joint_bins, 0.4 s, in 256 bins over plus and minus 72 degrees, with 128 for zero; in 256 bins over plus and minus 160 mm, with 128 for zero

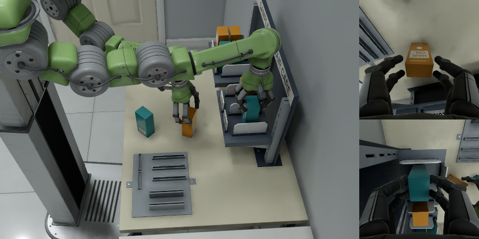R joints -16 53 22 25 137 124 -34, 672 -27 247, 0 0 -100, -99 -13 0, 38, tips 19 -27 146, 18 27 147, -18 27 146, -18 -27 147. L joints -24 -25 60 68 143 110 62, 463 36 109, 20 -6 -98, 28 96 0, 65, tips 18 40 147, 18 -42 147, -18 -40 147, -18 41 147. Torso joints 827. Base. Camera 501 -847 1158, -5 63 -78, 100 7 -1

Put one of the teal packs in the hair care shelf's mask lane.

128 128 131 127 126 131 126 114 128 118 128 128 137 128 128 137 128 128 119 128 128 128 127 128 129 126 129 79 128 123 128 128 133 128 128 133 128 128 123 128 128 128 128 128
